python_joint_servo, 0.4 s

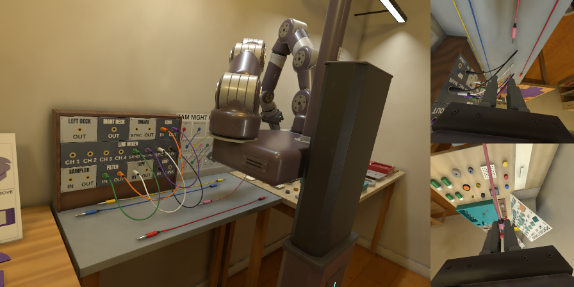R joints 15 17 16 131 93 -38 -25, 325 -404 299, 1 -64 -77, 100 2 0, 12. L joints -52 50 10 98 147 -57 -19, 335 6 197, 9 63 -77, -99 13 0, 22. Torso joints 832. Base. Camera -372 647 456, 72 -66 -21, -65 -75 12
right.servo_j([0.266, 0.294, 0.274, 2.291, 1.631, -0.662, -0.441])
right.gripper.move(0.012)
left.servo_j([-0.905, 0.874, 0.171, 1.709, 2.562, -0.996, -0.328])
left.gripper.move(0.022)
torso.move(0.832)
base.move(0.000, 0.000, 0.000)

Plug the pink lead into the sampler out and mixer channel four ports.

right.servo_j([0.267, 0.295, 0.274, 2.291, 1.632, -0.662, -0.442])
right.gripper.move(0.000)
left.servo_j([-0.882, 1.146, 0.212, 1.508, 2.601, -0.914, -0.217])
